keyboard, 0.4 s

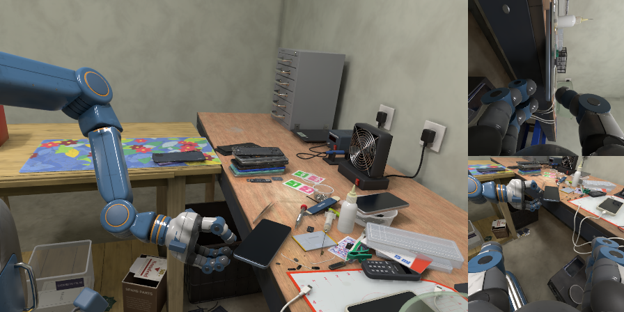R -87 350 277, 41 42 81, 90 -3 -44, 115, tips 0 -72 116, 15 70 117, -15 70 117. L 6 412 566, 98 15 -13, 15 -99 -2, 24, tips 0 24 116, 15 -22 117, -15 -23 117. Camera 417, 2 35 94, 100 -7 0

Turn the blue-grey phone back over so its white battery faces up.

L> d28 s3 e1 j1
